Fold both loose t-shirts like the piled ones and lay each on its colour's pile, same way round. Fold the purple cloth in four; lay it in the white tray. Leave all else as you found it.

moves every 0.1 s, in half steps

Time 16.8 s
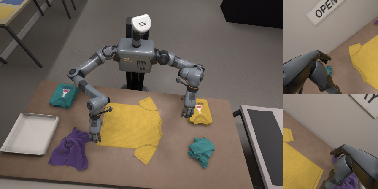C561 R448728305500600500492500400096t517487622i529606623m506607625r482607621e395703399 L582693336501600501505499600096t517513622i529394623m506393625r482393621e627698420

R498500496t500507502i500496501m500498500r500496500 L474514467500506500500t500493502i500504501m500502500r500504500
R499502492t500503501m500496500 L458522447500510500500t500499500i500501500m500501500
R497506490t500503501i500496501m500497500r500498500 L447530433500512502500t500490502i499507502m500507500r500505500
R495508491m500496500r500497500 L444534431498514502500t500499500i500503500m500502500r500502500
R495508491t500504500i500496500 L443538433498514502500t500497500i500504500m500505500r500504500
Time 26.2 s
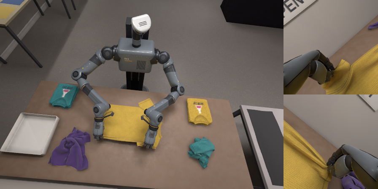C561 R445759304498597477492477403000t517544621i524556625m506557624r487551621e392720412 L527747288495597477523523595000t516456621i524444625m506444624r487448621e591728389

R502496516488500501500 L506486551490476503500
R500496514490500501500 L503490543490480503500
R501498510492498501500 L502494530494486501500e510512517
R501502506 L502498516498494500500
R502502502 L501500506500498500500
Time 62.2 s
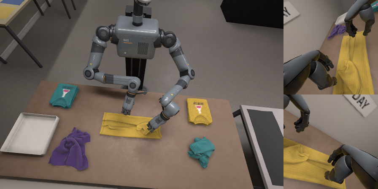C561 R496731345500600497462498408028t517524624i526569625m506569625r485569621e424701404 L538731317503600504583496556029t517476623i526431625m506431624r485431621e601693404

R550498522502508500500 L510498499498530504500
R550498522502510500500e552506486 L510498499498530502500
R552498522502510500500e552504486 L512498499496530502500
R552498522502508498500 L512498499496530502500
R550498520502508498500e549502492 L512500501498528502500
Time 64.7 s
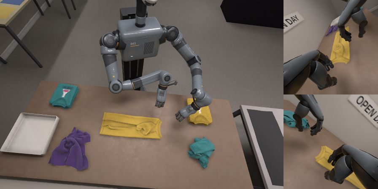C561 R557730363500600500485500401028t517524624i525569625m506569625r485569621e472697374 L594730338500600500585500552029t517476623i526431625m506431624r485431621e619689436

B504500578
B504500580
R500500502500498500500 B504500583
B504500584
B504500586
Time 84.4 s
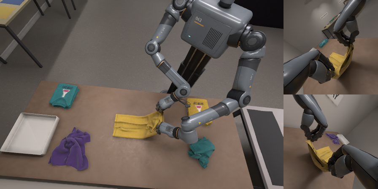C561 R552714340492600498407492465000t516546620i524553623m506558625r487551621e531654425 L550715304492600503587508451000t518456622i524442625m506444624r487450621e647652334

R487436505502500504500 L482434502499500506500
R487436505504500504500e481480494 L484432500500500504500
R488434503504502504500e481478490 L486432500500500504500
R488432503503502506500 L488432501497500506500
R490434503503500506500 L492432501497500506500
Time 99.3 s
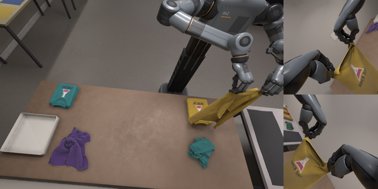C561 R628634337498598479535481408000t516547620i524553623m506558625r487551621e539590414 L665634334498598479549519585000t516456622i524443625m506444625r487451621e744639405

hold
hold
hold
hold
hold
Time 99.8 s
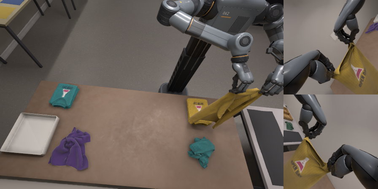C561 R628634337498598479535481408000t516547620i524553623m506558625r487551621e539590414 L665634334498598479549519585000t516456622i524443625m506444625r487451621e744639405

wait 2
R500510498502500500500 L502508498502500500500
R500520496 L502520496504500500500
R502530496504500498500 L502530496504500500500
R502536498506500499500 L502534496504500500500
R502534502506500501500 L500534502506500499500
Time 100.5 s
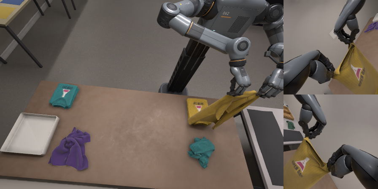C561 R628640336499598482535484408000t516547620i524553623m506558625r487551621e540592412 L665640333498598482549517585000t516456622i524443625m506444625r487451621e744641407

R501530508506500501500 L501532510506500499500
R501528522506500499500 L501526522506500499500
R502526532506500499500 L502522532506500499500
R502522536506500501500 L502522536506500501500
R502524538506500501500 L504524537506500501500
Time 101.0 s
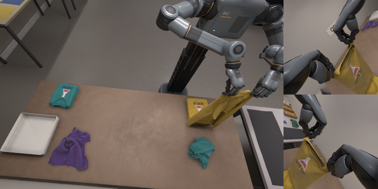C561 R629647341499599487535488407000t516547620i524553623m506558625r487551621e539595413 L666647338499599487550512586000t516456622i524443625m506444625r487451621e746644411

R502526534506498499500 L504526535506500499500
R502526530506500499500 L502526530506500499500
R503526529 L501526528
R501528528504500500500e493504505 L501526528504500498500
R500528530506500501500 L503526529506500499500
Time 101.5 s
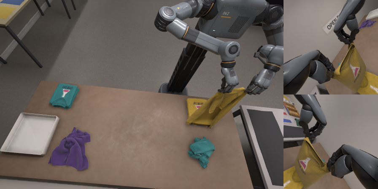C561 R629654350500600492535492407000t516547620i524553623m506558625r487551621e537598415 L666654347499600491549508587000t516456622i524443625m506444625r487451621e749647417

R503526529504500500500 L503526529
R503528529504500500500 L503528529504500500500
R503528529504500500500 L501526528506500501500
R501530528506500499500 L503528529
R501528528 L503528529504500498500
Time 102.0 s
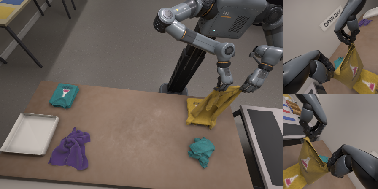C561 R630662359500600496535497406000t516547620i524553623m506558625r487551621e537601416 L667662356499600496549504587000t516456622i524443625m506444625r487451621e751650423

R501528528504500500500 L501528528504500498500
R501528526504498500500 L501526526504500498500
R501524522504498500500 L502522520504500500500
R502516514504500500500 L500516514504500500500
R501508508 L501510508
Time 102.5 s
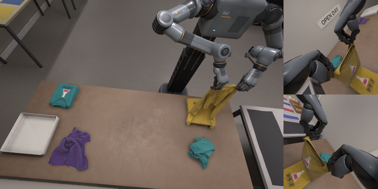C561 R630669365500600500535500406000t516547620i524553623m506558625r487551621e536604417 L668669362500600500549500587000t516456622i524443625m506444625r487451621e752651429

hold
R500500500
hold
hold
hold
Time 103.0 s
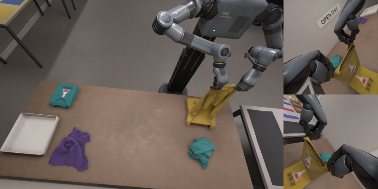C561 R630669365500600500535500406000t516547620i524553623m506558625r487551621e536605417 L668669362500600500549500587000t516456622i524443625m506444625r487451621e752651429

hold
R502500500 L502498498
hold
hold
L500500502
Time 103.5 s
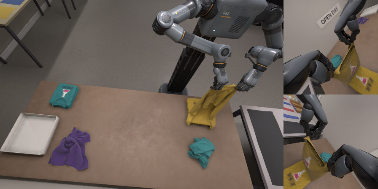C561 R631669365500600500535500406000t516547620i524553623m506558625r487551621e536605417 L668669362500600500549500587000t516456622i524443625m506444625r487451621e753651429

hold
hold
L500500500
hold
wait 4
R501500506504500498500 L501500508504500500500
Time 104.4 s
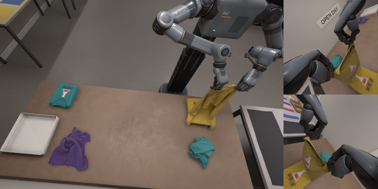C561 R631669365500600501535501406000t516547620i524553623m506558625r487551621e536605417 L668669362500600501549500587000t516456622i524443625m506444625r487451621e753651429

R502502514510500499500 L502502516510500499500
R501504524516500498500 L503504525516500498500
R502504530520500498500e500482498 L502506530520500498500
R504504535522500499500 L504506535522500499500
R504504535522500499500 L504506535524500499500
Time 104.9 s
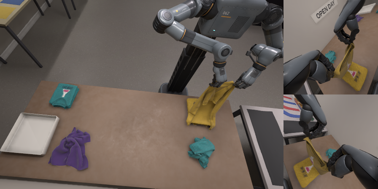C561 R632670374502598518535516408000t516547620i524553623m506558625r487551621e536602417 L669670370501598517549484586000t516456622i524443625m506444625r487451621e753651429

R504506535524500499500 L504506535525502497500
R502506532522500499500 L502506532523502497500
R503504527518500498500 L503504527518500498500
R502504518514500500500 L502502518514500500500
R501502510 L501502510
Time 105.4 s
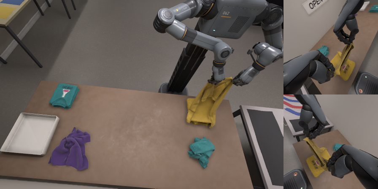C561 R632672381503594534535531412000t516547620i524553623m506558625r487551621e537601416 L669671378502594534549470582000t516456622i524443625m506444625r487451621e752651428

hold
hold
hold
hold
hold
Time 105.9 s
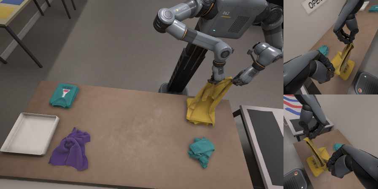C561 R632672381503594534535531412000t516547620i524553623m506558625r487551621e537601416 L670672378503594534549469581000t516456622i524443625m506444625r487451621e752652428

hold
hold
hold
hold
hold
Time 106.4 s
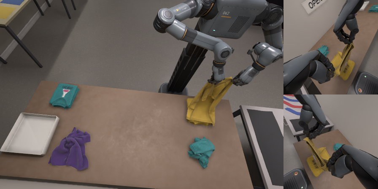C561 R632672381503594534535531412000t516547620i524553623m506558625r487551621e537601416 L670672378503594534549469581000t516456622i524443625m506444625r487451621e752652428

hold
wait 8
R501506508502500500500 L501506508502500500500
R502514516506500499500 L502514516506500499500
R501524524508500499500 L501524524508500499500
R501530528508500499500 L502530530510500499500
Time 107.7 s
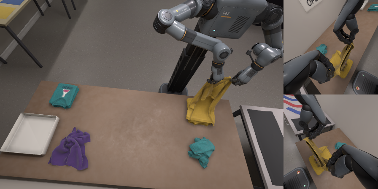C561 R633674384503593537535534413000t516547620i524553623m506558625r487551621e537602416 L670674381503593537549466580000t516456622i524443625m506444625r487451621e752652430

R502534530510500499500 L502534530510500499500
R503536527510500499500 L501534524510500499500
R502538520510500499500 L500538518510500499500
R501540512510500499500 L501538512510500499500
R499540506 L499540508
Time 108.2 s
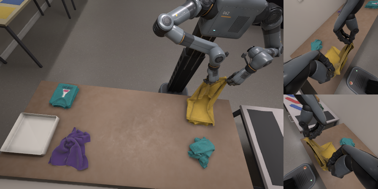C561 R633684391504589546536542416000t516547620i524553623m506558625r487551621e537608416 L670684388504589546549458577000t516456622i524443625m506444625r487451621e753654435

R500540504502500500500e507516495 L500540504502500500500
R500542504 L500540502
R500542504500500500500 L502542504
R500544504 L500544502
R500542502 L500542502
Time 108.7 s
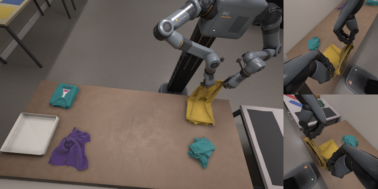C561 R633696392504588547536543417000t516547620i524553623m506558625r487551621e539614415 L670696389504588547549457576000t516456622i524443625m506444625r487451621e753655439

R500536500 L500536500
R500526500 L500526500
R500514502 L500514500
hold
R500500500
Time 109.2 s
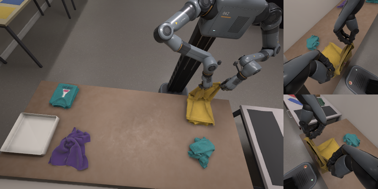C561 R633702392504588547536543417000t516547620i524553623m506558625r487551621e540618415 L671702389504588547549457576000t516456622i524443625m506444625r487451621e752656440

hold
hold
hold
hold
hold
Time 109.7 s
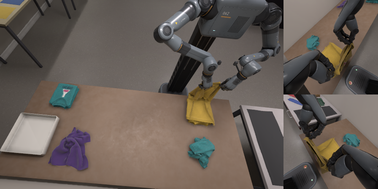C561 R633702392504588547536542417000t516547620i524553623m506558625r487551621e540618415 L671702389504588547549458576000t516456622i524443625m506444625r487451621e752656440

hold
R497504490 L497504490
R497508477 L496508479
R494514465 L494514467
R493518457 L493518457
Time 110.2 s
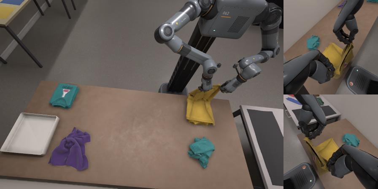C561 R633703388504588547536542417000t516547620i524553623m506558625r487551621e541618414 L670703385504588547549457576000t516456622i524443625m506444625r487451621e751657437

R491520455 L491520453
R491520455 L491522455
R491522457e516500484 L491524457
R491524457500500500500 L489524458502500500500
R489524456502500500500 L491524457
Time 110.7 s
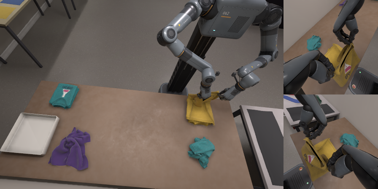C561 R630710374504588547536543417000t516547620i524553623m506558625r487551621e545619410 L667710371504588548549456576000t516456622i524443625m506444625r487451621e744658429

R489524456 L491524457
R489524456 L489526458502498500500
R489526458502500500500 L487526458
R487528458 L487528460
R489526460 L488528462502500500500
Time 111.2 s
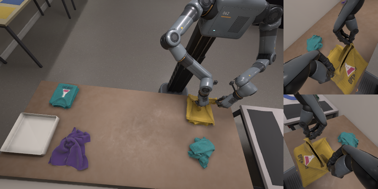C561 R627717363503587549536545418000t516547620i524553623m506558625r487551621e550621407 L664717360504587549548455575000t516456622i524443625m506444625r487451621e737659421

R490522469500500498500 L490522469
R492516479 L493516477
R495508489 L495508489
hold
hold
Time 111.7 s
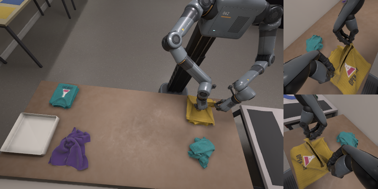C561 R625720359504587550536545418000t516547620i524553623m506558625r487551621e552623405 L662720356504587550548455575000t516456622i524443625m506444625r487451621e732659417

L502500502
R500500500
hold
hold
hold
hold
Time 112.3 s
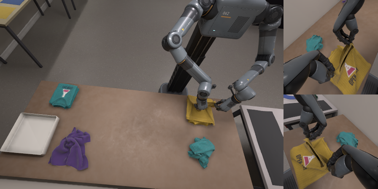C561 R625720359504587550536545418000t516547620i524553623m506558625r487551621e552623405 L663720356504587550548455575000t516456622i524443625m506444625r487451621e732659418

hold
Re498500496 L500498500e502508498
R500498500e496502496 Le504514498
Re494508499 Le504518498
Re494510499 Le506520497
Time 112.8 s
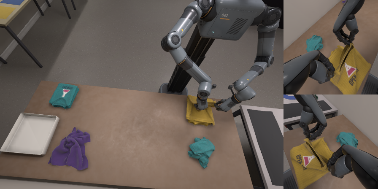C561 R626720359504587549536545418000t516547620i524553623m506558625r487551621e551624405 L662720356504587550548455575000t516456622i524443625m506444625r487451621e733661417

Re492514499 Le506524497
Re492516501 L502498500e507528495
R500498500502500500500e492516501 L502498500e507530495
Re492518501 Le507532493
R500498500e490518501 Le507532493
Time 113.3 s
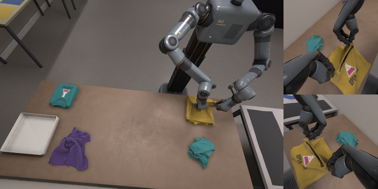C561 R625720359504587550536545419000t516547620i524553623m506558625r487551621e549628406 L663720356504587550548455575000t516456622i524443625m506444625r487451621e735669416

Re490520503 Le505534493
Re490520503 Le505534493
Re492520503 L502498500e505532491
Re492518503 L502500502500502500500e505532491
Re494520503 Le503534490
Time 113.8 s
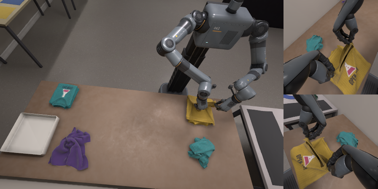C561 R625720359504587550536545419000t516547620i524553623m506558625r487551621e546634406 L663720356504587550548455575000t516456622i524443625m506444625r487451621e736678414

Re494520503 Le501534490
Re494520503 Le501532490
Re494520503 Le501530490
R500500500e496518504 L502500500e501528490
Re496516502 Le501524492
